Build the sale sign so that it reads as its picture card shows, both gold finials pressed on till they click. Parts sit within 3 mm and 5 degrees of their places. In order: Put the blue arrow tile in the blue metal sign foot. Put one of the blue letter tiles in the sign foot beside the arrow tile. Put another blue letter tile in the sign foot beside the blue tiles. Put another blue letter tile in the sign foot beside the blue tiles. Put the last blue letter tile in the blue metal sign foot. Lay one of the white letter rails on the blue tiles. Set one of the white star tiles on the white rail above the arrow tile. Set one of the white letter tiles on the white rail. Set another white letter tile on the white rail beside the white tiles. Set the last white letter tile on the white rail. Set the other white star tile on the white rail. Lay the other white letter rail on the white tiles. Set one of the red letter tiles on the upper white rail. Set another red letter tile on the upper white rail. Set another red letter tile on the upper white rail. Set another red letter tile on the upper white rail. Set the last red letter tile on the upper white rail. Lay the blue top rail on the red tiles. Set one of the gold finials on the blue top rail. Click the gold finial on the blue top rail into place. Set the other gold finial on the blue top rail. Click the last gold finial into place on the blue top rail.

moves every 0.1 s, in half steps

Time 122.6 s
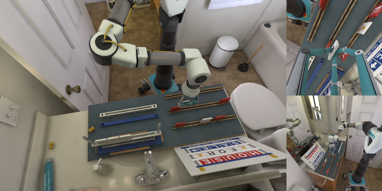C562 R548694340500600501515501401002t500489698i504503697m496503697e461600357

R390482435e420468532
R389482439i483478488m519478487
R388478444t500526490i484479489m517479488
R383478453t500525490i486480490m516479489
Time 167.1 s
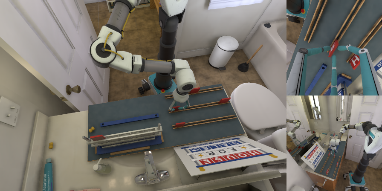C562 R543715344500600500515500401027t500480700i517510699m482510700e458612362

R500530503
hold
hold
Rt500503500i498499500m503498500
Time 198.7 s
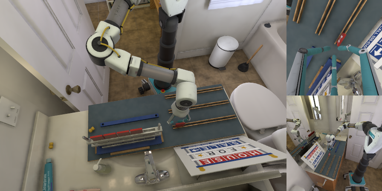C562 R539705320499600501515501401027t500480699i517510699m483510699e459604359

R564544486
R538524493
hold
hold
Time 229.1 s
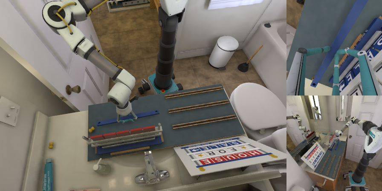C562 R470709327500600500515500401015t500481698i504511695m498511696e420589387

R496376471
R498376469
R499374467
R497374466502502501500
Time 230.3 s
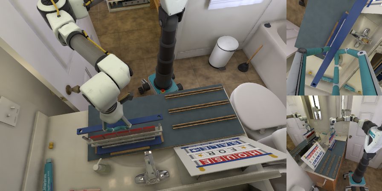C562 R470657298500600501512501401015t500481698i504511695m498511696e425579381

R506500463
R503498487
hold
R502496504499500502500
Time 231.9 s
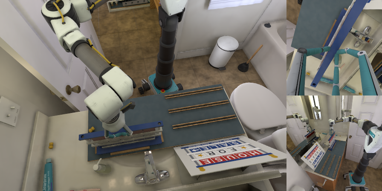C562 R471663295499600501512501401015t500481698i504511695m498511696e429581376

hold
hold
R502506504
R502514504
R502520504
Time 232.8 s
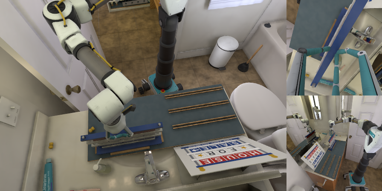C562 R471668295499600501512501401015t500481698i504511695m498511696e429582376

hold
Rt500525491i478483488m522482487
Rt500501500i500500501m500500501
Rt500499500i501500500m499500500
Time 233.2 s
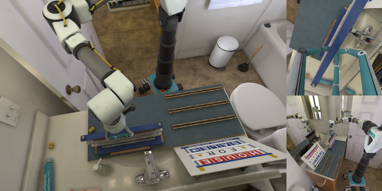C562 R471668295499600501512501401018t500479698i506512696m497512697e429582376

R502498504t500499500i501500500m499500500
Rt500499499i501500499m499500499
Rt500498500i501500500m498500500
Rt500490501i512504502m485504502
Rt500487501i517504503m479505503
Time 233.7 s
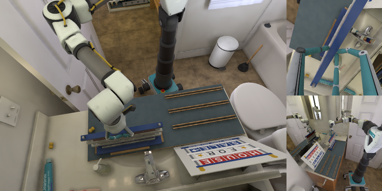C562 R471668295499600501512501401026t500474698i510513696m491513697e429582376

Rt500492501i515502503m483503502
Rt500500501i508500501m492500501
R500486503t500504501i504500501
R501468498t500503500
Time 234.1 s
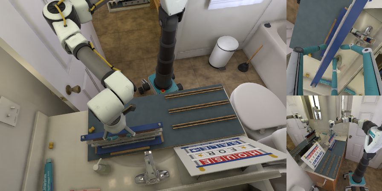C562 R471668295499600501512501401048t500468700i525515699m474516699e429582376

R495446503t500504500i499498501m502498501
R483430514500498503500t500506499i494496499m506496499
R459436533499496504500t500517495i478487493m521487493
R430462551496492507500t500501500i500500499m500499500
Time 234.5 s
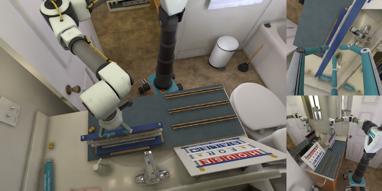C562 R467658296498600501513501401029t500478698i517510698m483510697e427580379

R407494560496492507500t500495502i506504502
R398520561496492507500t500491503i512507504
R398538555498492509500
R402552550498492509500m499501500
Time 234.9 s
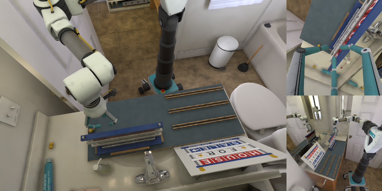C562 R450660306494600498518499402041t500473700i523514700m477513699e416581392

R404562544496494507500
R410572541498494506500e471512552
R414580537498494506500e479514540
R419586531498494506500e484514531
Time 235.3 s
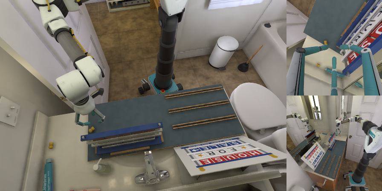C562 R433673313490599496522499402042t500473700i524514700m477514699e410583402

R425592526
R432598521497496503500
R440604517497496503500
R449608514496496505500
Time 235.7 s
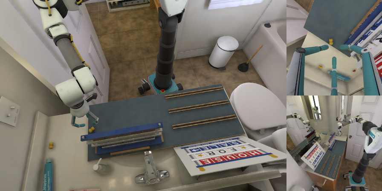C562 R420690316488599495524498403042t500473700i524514700m477514699e409584404

R455612509496496505500
R465612504497496503500e525516453
R475602502497496503500e530516447
R484582500
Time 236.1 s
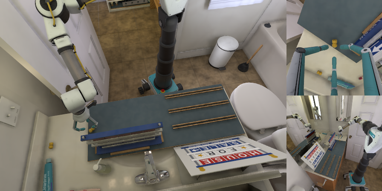C562 R413710317486599494527498404042t500473700i524514700m477514699e413586398

R492554501
R496526502
hold
R502498504
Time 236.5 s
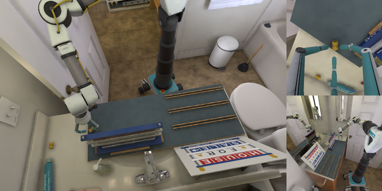C562 R411718316486599493527497404042t500472700i524514700m477514699e415588394

hold
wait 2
R500516500e509520487
R500534497
R498548496
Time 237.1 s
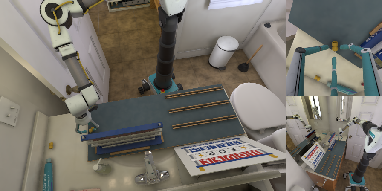C562 R411721316486599493527497404042t500472700i524514700m477514699e416590393

R497546497500498500500
R498532499
hold
hold
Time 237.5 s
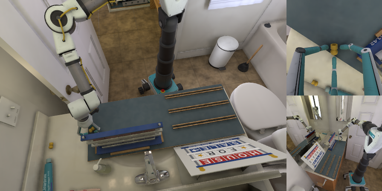C562 R411728315486599493528497404041t500472700i523513699m477514699e418593390

Rt500504500i498499500m502499500
Rt500509500i493496500m507496500
Rt500512500i490494500m510494500
Rt500506500i491495500m509495500
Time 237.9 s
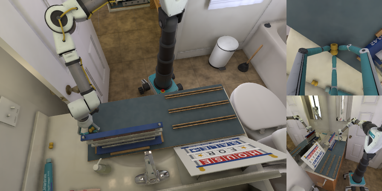C562 R411728315486599493528497404026t500481700i517510699m483510699e419593390

Rt500504500i496498500m504498500
Rt500509497i491495497m508495497
Rt500520492i478487490m521488490
Rt500523490i472483486m528484486
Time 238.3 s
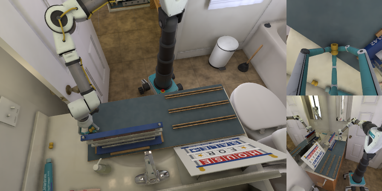C562 R411728315486599493528497404017t500486699i514509699m487508699e419593390

R502492504t500518493i476485489m524486489
R505476507t500516494m522486490
R509454508499500502500t500517494i475485489m523485489
R520434514495498506500
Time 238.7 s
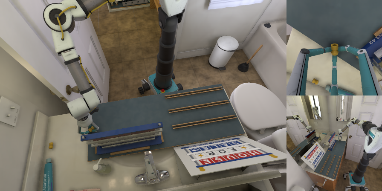C562 R411725315486599493528497404016t500487698i513508699m488508699e417592391

R532424522488494511500
R545420528479490516500
R554418533471486522500
R558418534466484524500t500519493i473485487m526485488
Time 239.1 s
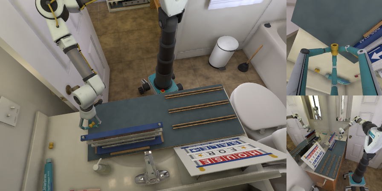C562 R417711318477596481534490406016t500487698i513508699m488508699e410586403

R556420532464482524500t500522492i470483485m529483486
R550424527465482523500t500524491i467481483m533481484
R545428525465482523500t500525490i465480482m534480482
R540432521463482521500
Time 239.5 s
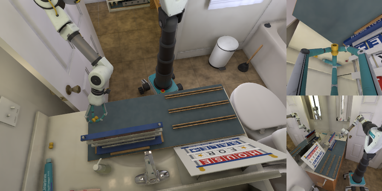C562 R425697322467585459546476414015t500487698i513508699m488508698e406582412

R534434519463482521500t500522492i469482485m530482485
R528436513462480520500t500524491i466481483m533481483e487494534
R523438509463480519500
R517442504462480517500t500517494i475486488m525486488
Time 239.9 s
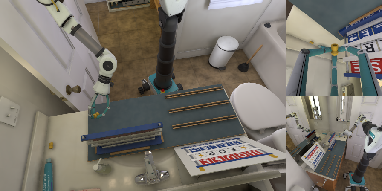C562 R430685322463569437558465427015t500487698i513508699m488508698e404580418

R512446502462480517500t500515495i476487490m523487490
R507450498462478517500
R502452491461478514500t500517495i475486489m524486489
R497454485461476514500e502490501
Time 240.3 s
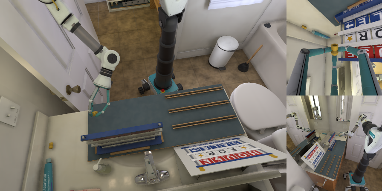C562 R431676321465551421569458442016t500487698i513508699m488508699e403579421

R493458481461476512500
R490462475461476512500t500516495i477487490m523488490
R485464469462474510500t500514495i478488491m522488491
R481466460464474509500t500513495i479489491m520489491
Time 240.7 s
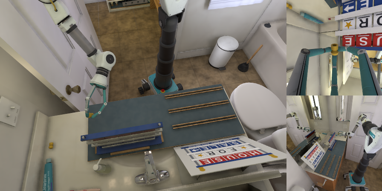C562 R430666315476525406580451466016t500487699i513508699m488508699e403579420

R479468453465472507500t500513496i480490492m519490492e509506474
R481472445465470504500t500512496
R484474436468468504500t500513496m520489492
R488474424469466502500
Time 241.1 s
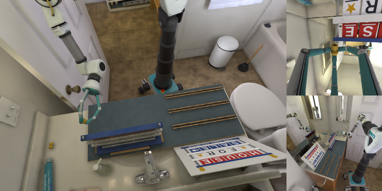C562 R427660305493504400586449492016t500487699i513509699m487508699e405580415

R495474420473464501500
R505476426480468499500
R511480441487476500500m520490492
R510486467494486500500
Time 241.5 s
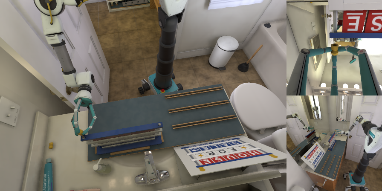C562 R428656292512490401585450515016t500487699i513509699m487508699e408585408

Rt500512496m519491492
hold
hold
R503496503m520490492
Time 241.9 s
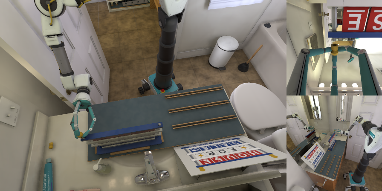C562 R429655290515490402585450518016t500487699i513509699m487508699e408585407

hold
hold
R503496503
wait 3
R500502503496500499500
R500506503493500499500
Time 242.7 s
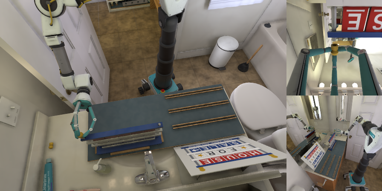C562 R429655290515489402585450518016t500486699i513509699m488508699e408585407

R499512502491500498500
R500512500493500499500
R500514503496500499500
R500514503
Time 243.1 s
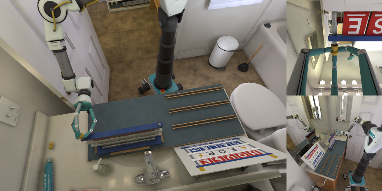C562 R429657289515485402584450521016t500486699i513509699m488508699e410589403

R500512503
R503512503
R503508503
hold
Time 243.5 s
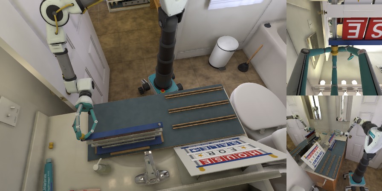C562 R428660290515484402584450521016t500487699i513509699m487508699e411590401

hold
hold
Rt500509497i484493494m515493494
Rt500503499i495498498m505498498
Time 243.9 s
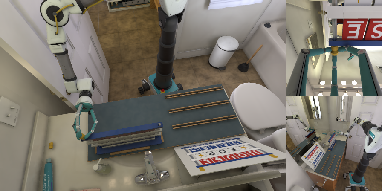C562 R428660290515485402584450521016t500486699i513509699m487508699e411591401

Rt500499500i501500500m499500500
Rt500499500i501500500m499500500
Rt500498500i501501500m499501500
Rt500498500i502501500m498501500
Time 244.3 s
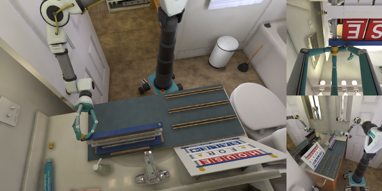C562 R428660289515485402584450521021t500484699i515510699m485509699e411590401

Rt500494500i505503500m495503500
Rt500492500i506503500m494503500
hold
Rt500496500i503501500m497501500
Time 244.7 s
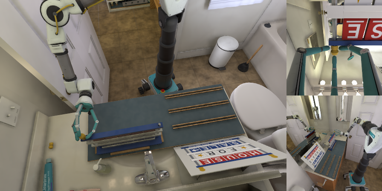C562 R428660289515484402584450521033t500477699i519512699m480512699e411590401

R500494506i503500501
R501480511i503500501
R500464518t500502501i500498501m502499501
R502450523502506501500t500507501i493496500m507496501
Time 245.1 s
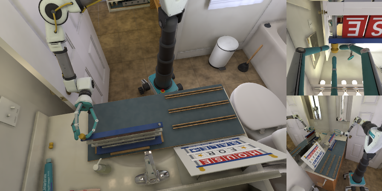C562 R428658291515485402584450521037t500475699i522512700m479513699e410589403

R505446522504512501500t500511500i489494499m510494500
R512450510510522503500t500512500i489494500m510494500
R518456500516530506500t500512496i486492495m514492495
R522466493523532507500t500501500i499500500m501499500
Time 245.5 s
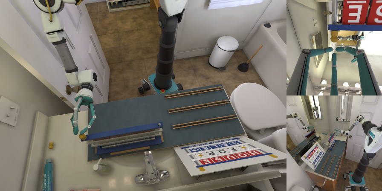C562 R429650292503490401587451508007t500490699i508505699m492505699e406582411

R522474490529532506500t500505499i494497498m506496498
R518480489533528507500t500517494i480488491m521488491e491490526
R515486489536526504500t500501500i499499500m501499500
R512488489538522501500t500496502i505503502m496503502
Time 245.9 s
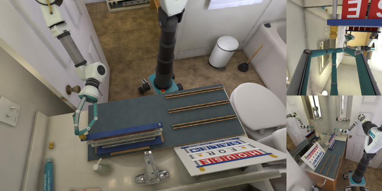C562 R430648290485509402588455482000t500494697i505502697m495502698e405579416

R512490489540520500500
R509492489543518499500t500498501m497502501
R506494490542518497500
R505496491544516495500
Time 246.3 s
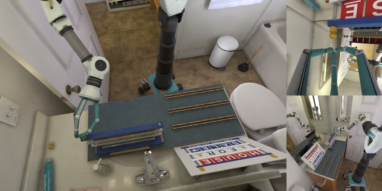C562 R431648288474533409584462462007t500490700i509505699m491505699e404578417

R504498493542516494500
R504498493543514492500
R501498493543512489500
R500496494544512488500
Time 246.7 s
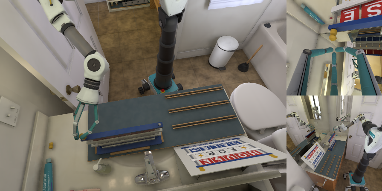C562 R431650287469557424579470446008t500490700i509505699m491505699e405578414

R498496496543510487500
R500498497544510485500
R497498497543510484500
R497498497542510481500
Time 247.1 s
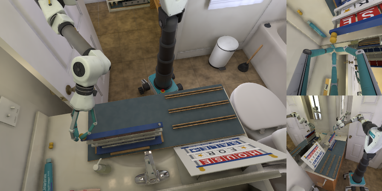C562 R430651287471577443573479435008t500490700i509505699m491505699e408580408

R497498497542508481500
R496496499541508480500
R497498500539506478500
R496496502539506476500
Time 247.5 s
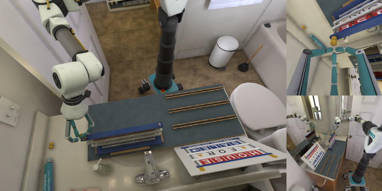C562 R429652287479592466568488427008t500490700i509505699m491505699e412582399

R493496502539506476500
R493496502539506476500
R493498502536504476500
R495498503530504481500
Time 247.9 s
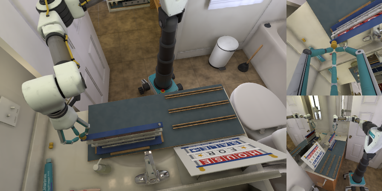C562 R429653289493599489564496423008t500490700i509505699m491505699e419585388

R496498505523504485500
hold
R500496506505500497500
hold
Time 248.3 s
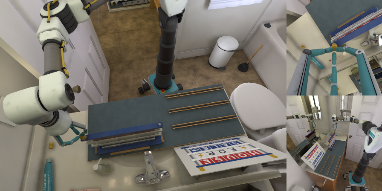C562 R429653289500600500563500422008t500490700i509505699m491505699e423585383

hold
hold
R505510504
R505522504
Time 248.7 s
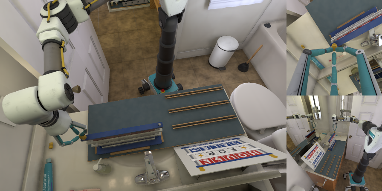C562 R429653289500600500563500422008t500490700i509505699m491505699e423586383

R503530505
R502530504
R502530504
R503540503i499500501
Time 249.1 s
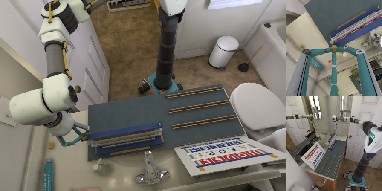C562 R429657290500600499563499422010t500489699i510506699m490506699e423586383

R502548501t500504499i495497498m507496498
R502554501t500507498i492495497m510494497
R502554501
R503552500
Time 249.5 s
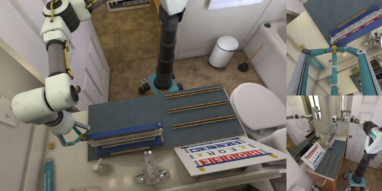C562 R429658290500600497563498422010t500490698i510507698m489507698e423587383

R503540500
R504524498
R504508498
R503490500
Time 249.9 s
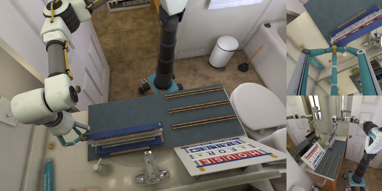C562 R429657290500600499563499422010t500490698i510507698m490506699e423587383

R503478503m510494497
R503468503i491495497
R503470505
R505480507t500494502i505503502m493504502
